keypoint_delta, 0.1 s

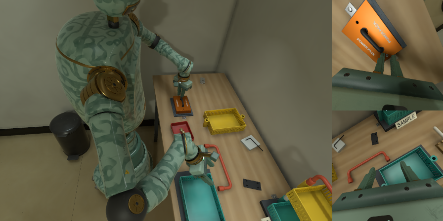R 225 719 343, 63 77 -13, -19 -1 -98, 69. L 145 804 901, 0 100 -1, -71 1 71, 17. Base. Camera 861, 5 73 68, 100 -7 0

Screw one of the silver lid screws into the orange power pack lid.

R500500500 L501501498490500485508501515 B500500500
